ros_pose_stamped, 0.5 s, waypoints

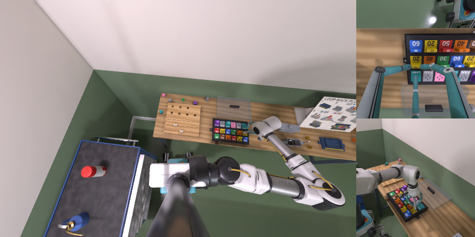R 314 -567 77, 14 -2 -99, 61 79 7, 29, tips 0 -21 199, 18 11 200, -18 10 199. Base. Camera 30 -13 1106, 36 0 -93, -1 -100 -1
pose: {position: {x: 0.3139, y: -0.5669, z: 0.0772}, orientation: {x: 0.324, y: 0.944, z: 0.013, w: 0.070}}
gripper: {position: 0.0285}
thumb: {thumb_x: 0.0000, thumb_y: -0.0208, thumb_z: 0.1992}
index: {index_x: 0.0176, index_y: 0.0107, index_z: 0.1996}
middle: {middle_x: -0.0178, middle_y: 0.0103, middle_z: 0.1992}
base: {forward: 0.0000, left: 0.0000, turn_left: 0.000}

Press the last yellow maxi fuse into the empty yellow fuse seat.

pose: {position: {x: 0.3139, y: -0.5669, z: 0.0712}, orientation: {x: 0.324, y: 0.944, z: 0.013, w: 0.070}}
gripper: {position: 0.0000}
thumb: {thumb_x: 0.0000, thumb_y: -0.0024, thumb_z: 0.1948}
index: {index_x: -0.0044, index_y: -0.0030, index_z: 0.1923}
middle: {middle_x: 0.0043, middle_y: -0.0023, middle_z: 0.1924}
base: {forward: 0.0002, left: -0.0007, turn_left: 0.000}
